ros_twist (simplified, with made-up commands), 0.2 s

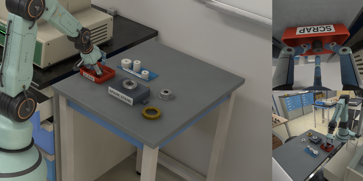R 447 37 39, 53 4 -85, 47 82 34, 43, tips 0 -30 147, 26 15 147, -25 15 146. Base. Camera -867 -1190 1058, 67 51 -53, 64 -77 6

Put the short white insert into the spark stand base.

twist: {linear: {x: 0.000, y: 0.000, z: 0.028}, angular: {x: 0.00, y: 0.00, z: 0.00}}
gripper: {position: 0.043}
thumb: {thumb_x: 0.000, thumb_y: 0.000, thumb_z: 0.000}
index: {index_x: 0.000, index_y: 0.000, index_z: 0.000}
middle: {middle_x: 0.000, middle_y: 0.000, middle_z: 0.000}
cmd_vel: {linear: {x: 0.000, y: 0.000}, angular: {z: 0.00}}
